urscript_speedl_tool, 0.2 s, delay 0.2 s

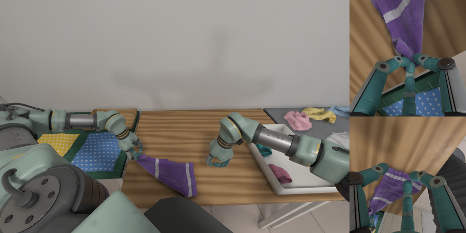R 173 525 321, -7 100 7, -13 6 -99, 31, tips 0 -47 146, 10 6 147, -10 6 147. L -194 588 405, 26 97 -1, -5 0 -100, 4, tips 0 20 146, 4 -1 145, -5 3 147. Base. Head 37 39. Camera 1442, 0 63 77, 100 0 0

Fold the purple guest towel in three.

speedl(in_tool([-0.078, 0.003, 0.053, -0.04, 0.03, -0.10]), a=5) # right
rq_move(199) # right
set_thumb([0.000, 0.000, 0.000]) # right
set_index([0.000, 0.000, 0.000]) # right
set_middle([0.000, 0.000, 0.000]) # right
speedl(in_tool([0.000, 0.000, 0.000, 0.00, 0.00, 0.00]), a=5) # left
rq_move(228) # left
set_thumb([0.000, 0.000, 0.000]) # left
set_index([0.000, 0.000, 0.000]) # left
set_middle([0.000, 0.000, 0.000]) # left
set_base([0.000, 0.000, 0.00])
set_head([0.00, 0.00])
